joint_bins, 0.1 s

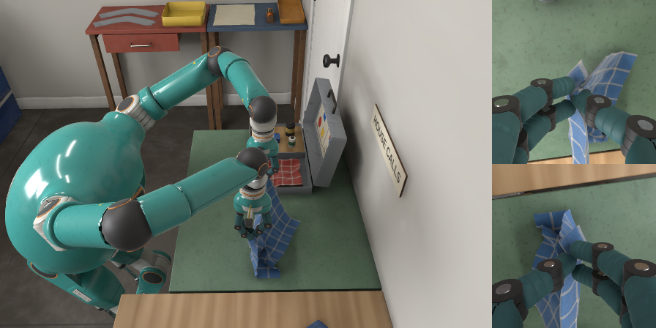R joints 151 58 -108 91 -57 83 50, 529 -118 181, 0 0 -100, -100 -9 1, 0, tips 0 -7 146, 12 5 147, -12 5 146. L joints 143 58 -95 92 -63 88 57, 523 98 179, 0 -1 -100, 100 -6 0, 0, tips 0 7 146, 12 -7 146, -12 -5 147. Torso joints 355. Base. Camera 649 -796 1014, -14 74 -66, 98 17 -2

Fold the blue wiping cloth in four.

127 122 130 110 129 136 115 0 128 128 128 128 128 128 128 128 128 132 124 128 116 131 134 137 0 128 128 128 128 128 128 128 128 128 128 128 128 128
